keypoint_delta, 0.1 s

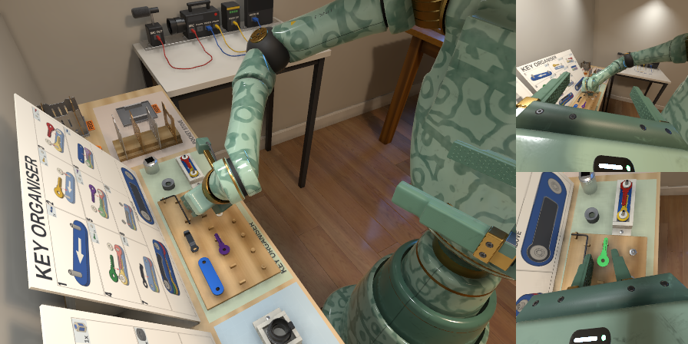R -128 550 493, -47 76 44, 68 0 73, 33. L 179 223 236, -67 7 74, 74 12 66, 110. Base. Camera 577, 1 69 73, 100 -1 0

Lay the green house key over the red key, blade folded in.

R501499500511501512488501487 L500500500
